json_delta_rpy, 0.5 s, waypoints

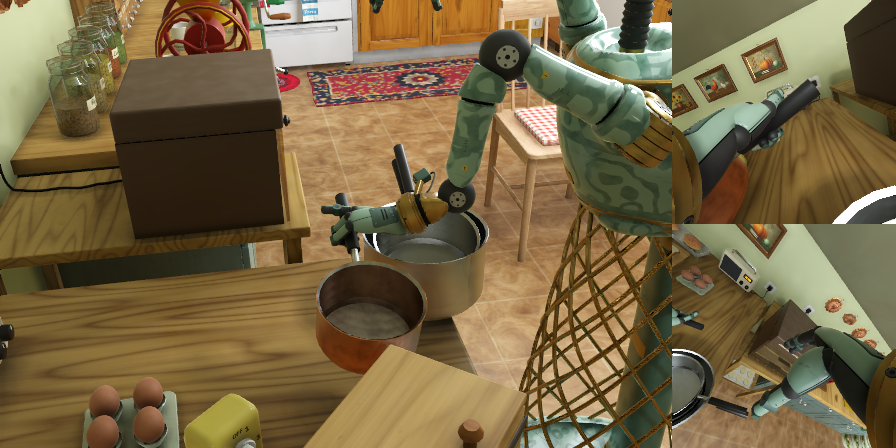R 415 -36 486, 0 0 -100, 100 0 0, 81, tips 13 -10 103, 18 89 104, 3 90 105. L 516 189 164, 54 -25 -80, -80 -45 -40, 0, tips 52 -83 64, 18 -37 66, 4 -39 65. Camera 431 1147 770, 8 -86 -51, -100 -7 -4

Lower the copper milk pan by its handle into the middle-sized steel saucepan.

{"right": {"position": {"x": -0.9, "y": -0.6, "z": 0.4}}, "left": {"position": {"x": -51.4, "y": -47.3, "z": 51.7}, "rotation": {"roll": 2.7, "pitch": -0.1, "yaw": -19.4}, "thumb": {"thumb_x": 2.9, "thumb_y": 3.4, "thumb_z": 2.9}, "index": {"index_x": 0.2, "index_y": -1.0, "index_z": -2.5}, "middle": {"middle_x": 0.0, "middle_y": -2.1, "middle_z": -3.5}}}
